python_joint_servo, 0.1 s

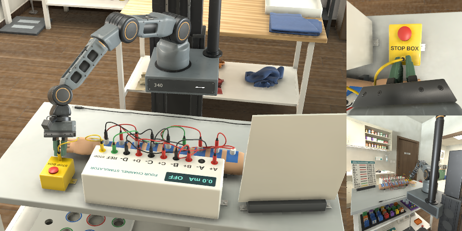R joints 32 65 55 34 38 -62, 674 -314 82, 54 6 -84, 11 -99 0, 11. Torso joints 518. Base. Camera 1871 183 1035, -83 -8 -54, -10 99 0
arm.servo_j([0.566, 1.139, 0.966, 0.590, 0.658, -1.076])
arm.gripper.move(0.011)
torso.move(0.518)
base.move(0.000, 0.000, 0.000)

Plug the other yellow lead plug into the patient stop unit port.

arm.gripper.move(0.026)
